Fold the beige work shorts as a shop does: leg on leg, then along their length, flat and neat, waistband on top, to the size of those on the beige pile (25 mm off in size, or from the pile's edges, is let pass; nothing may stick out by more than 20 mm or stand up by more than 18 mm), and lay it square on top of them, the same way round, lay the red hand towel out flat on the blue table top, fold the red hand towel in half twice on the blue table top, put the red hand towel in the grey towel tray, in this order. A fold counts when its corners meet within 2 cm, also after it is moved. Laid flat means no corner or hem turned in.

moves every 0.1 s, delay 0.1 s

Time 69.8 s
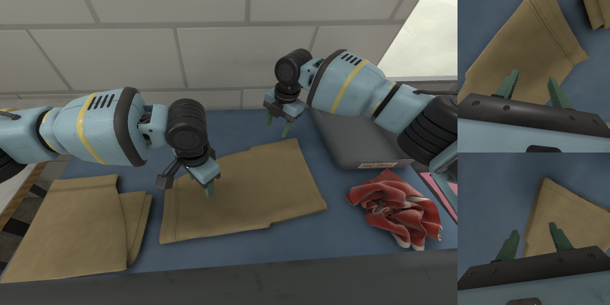C551 R537610366500600500570500429059e587553307 L481610313500600500429500571059e404550297 E496552

R481500490500481500500 L527500490500481500500
R481501490500481500505 L527501489499481500505
R481502490500481500500 L527502489500481500500
R482504490500482500505 L527503490500481500506
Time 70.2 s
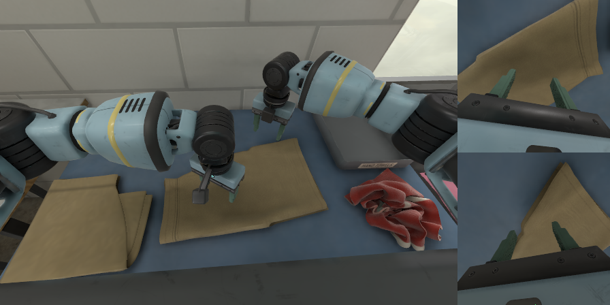C551 R528610361500600500589500455070e584553308 L494611308499600500411499545070e418552301 E496552

R482505490500482500500 L526505490500482500500
R482505490500482500505 L525506490500482500504
R483506490500483500500 L523506491500483500500
R485507490500484500504 L522506492500484500504e521504501
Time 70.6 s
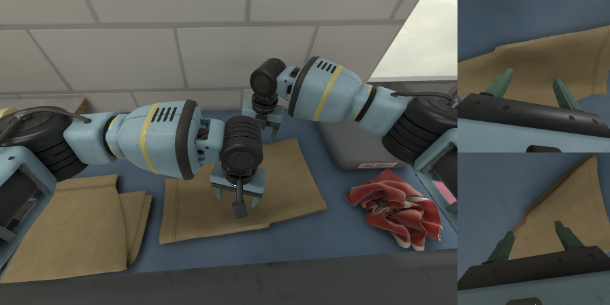C551 R521612357500600500597500477080e581554309 L504613304499600500403499523080e426554302 E496552

R485507491500485500500 L521507493500485499500e520504500
R486506492500486501503 L519507494500486499504
R487506492500487501500 L517507494500487500500
R489507492500488500503 L516506494500489500500
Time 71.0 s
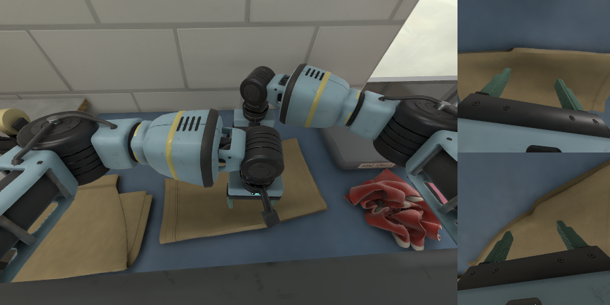C551 R515616354499600500600501499087e578555309 L512616302500600500400500501088e435557302 E496552

R490506493500490500500 L514505495500490500500
R492505495500492500500 L511505496500492500500
R495502497 L506503498500495500500
L503501499500498500503
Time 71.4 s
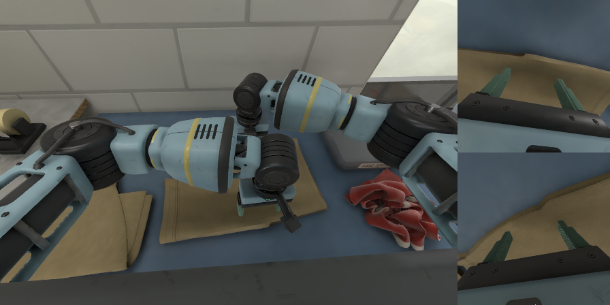C551 R511618351500600500599500513090e576557309 L518618299500600500401499487088e441559302 E496552

R500500500500500500500
hold
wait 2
R500504499 L499504500
R500509498 L499509500
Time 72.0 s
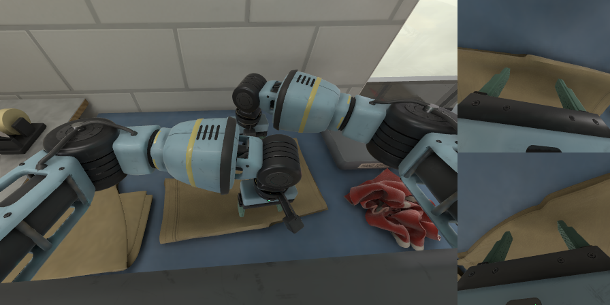C551 R511618351500600500599500513090e576557309 L518618299500600500401500486091e441560302 E496552

R500513498e500503500 L500513501
R500514498 L500515501
R501514498 L500516500
R500514498 L500515500
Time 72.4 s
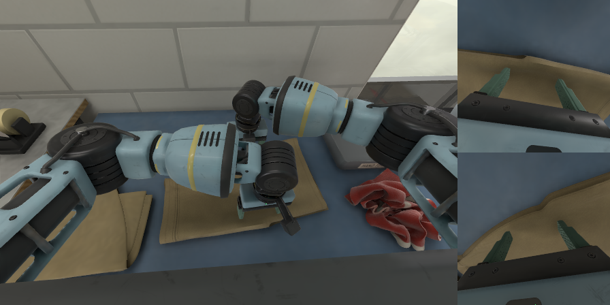C551 R511622350500600500599500513090e576558309 L518623299499600500401499487091e442562301 E496552

R500514498 L500514500
R500511498 L500511501
R500505499 L500506501500500500497
L500502500e500497501
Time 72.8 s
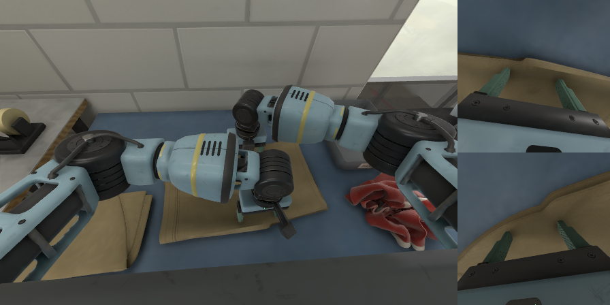C551 R511628349500600500599500513090e575561308 L518628299499600500401499487091e442565300 E496552

R500500500 L500500499500500500490
hold
L500500500500500500510
hold
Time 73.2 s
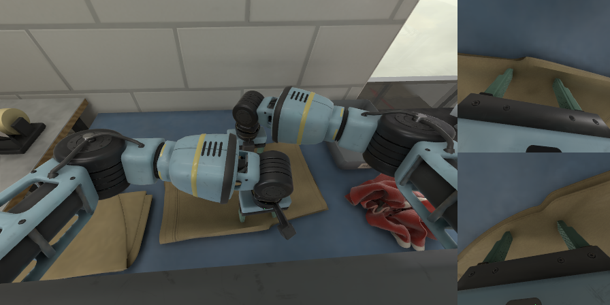C551 R511628349500600500599500513090e575561308 L518629299499600500401499487081e442564300 E496552

hold
hold
R500501500
R500503500 L500502500
R500505500 L500504500
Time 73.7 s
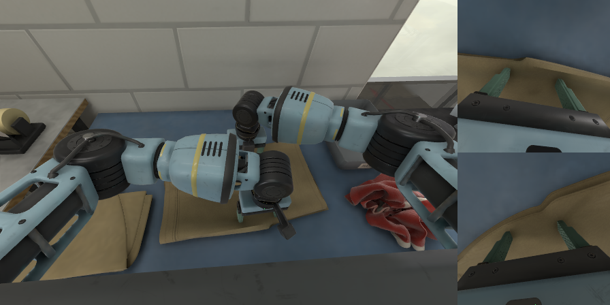C551 R512628349500600500599500513090e575562308 L518629299499600500401499487090e442564300 E496552

R500506500 L500505500
R500506499 L500505500
R500506499 L500505500
L500505500
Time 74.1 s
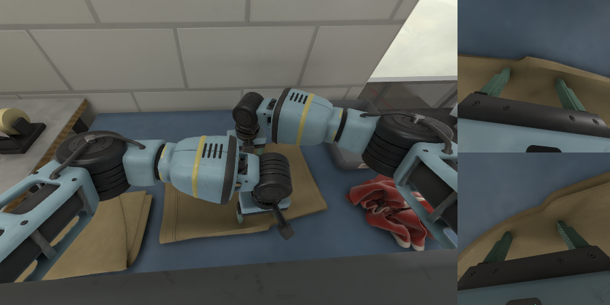C551 R511629350500600500599500513090e575562308 L518631300499600500401499486090e442565300 E496552

hold
R500505500499500500490 L500505500500500500490
L500504500
hold
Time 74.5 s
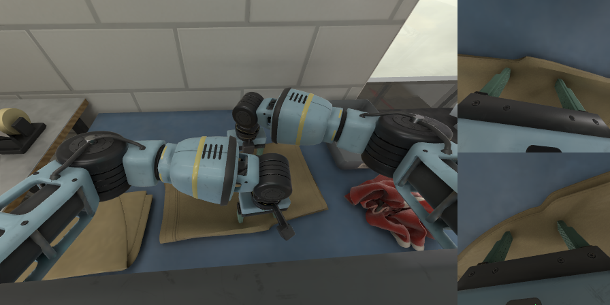C551 R511629350500600500599500513090e575562309 L518631300500600500401500486081e442565300 E496552

hold
hold
hold
R500505499500500500490 L499504501500500500490
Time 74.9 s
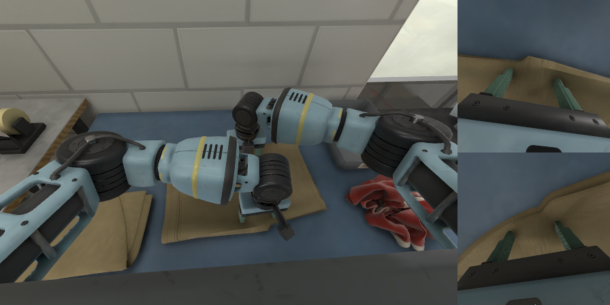C551 R511629350500600500599500513081e575562309 L518631300500600500401500486081e442565300 E496552

L499504501500500500490
L499504500499500500490
hold
R501505500499500500490
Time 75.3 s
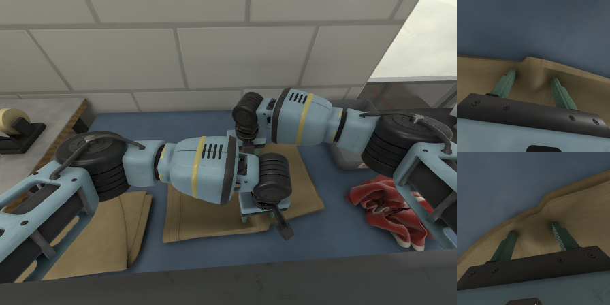C551 R511629350500600500599500513071e575562308 L518631300500600500401500486063e442565300 E496552

R501505500499500500490 L500505500
hold
L500504500
R500506499500499500490 L500504500500500500490
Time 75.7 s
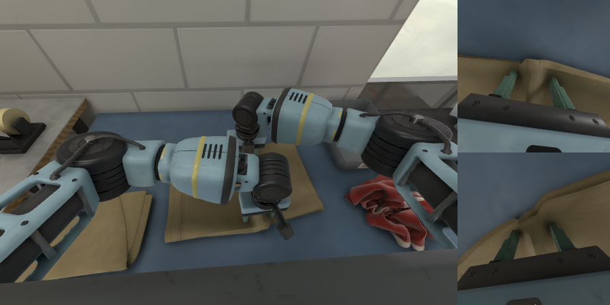C551 R512629350500600500599500513062e575562309 L518631300500600500401500486063e442566300 E496552

R500505499500499500490
R501505500500500500500
hold
R501506499500500500490 L499505500500500500490
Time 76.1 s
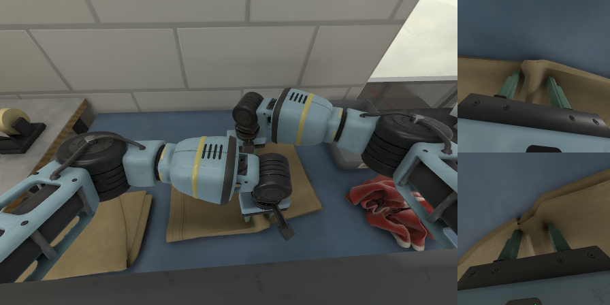C551 R511629350500600500599500513053e575562308 L518631300500600500401500486054e442566300 E496552

R500506500500500500490
L499504500
R501505500
R501505500499500500491 L499505500499500500490
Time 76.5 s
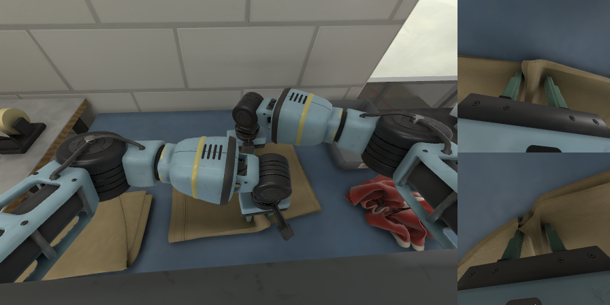C551 R511629350499600500599500513043e575562308 L518631300500600500401500486044e442566300 E496552

L499505500499500500490
hold
R501506500 L500504500
R501506500500500500490 L500504500500500501490
R501506500500500500490 L499505500500500500490
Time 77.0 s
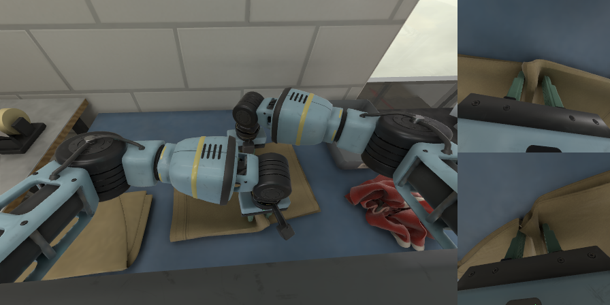C551 R511629350499600500599501513035e575562308 L518630300500600500401500486035e442566300 E496552

L499505500
hold
R501505499500500499490 L499504500499500501490
R501505499500500499490 L499505500499500501490
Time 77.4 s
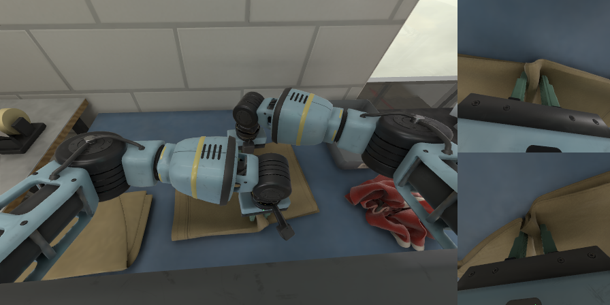C551 R511629350499600500599501513026e575562308 L518630300500600500401501487026e442566300 E496552

R501506500 L499505500
hold
R501506500500500500491 L499505500500500500491
hold
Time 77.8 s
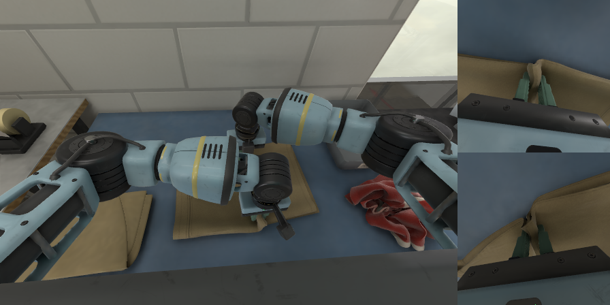C551 R511629350499600500599501513015e575562308 L518630300500600500401500487017e442566300 E496552

L499504500
R503506500
R503506500499500499495 L499505500499500501494
R503506500499500499495 L499505500499500501494
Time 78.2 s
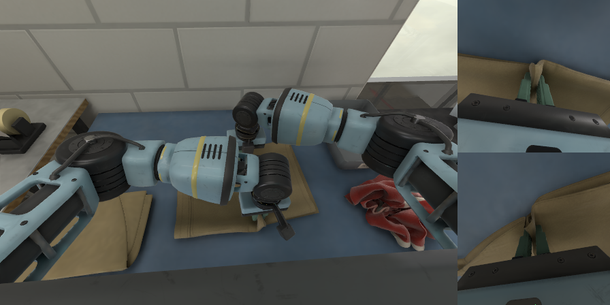C551 R511629349499600500599501513007e575562308 L518630300500600500401500486011e442566300 E496552

R502506501500500499500 L499505500499500500494
L499505500500500500494
L499505499500500500495
hold
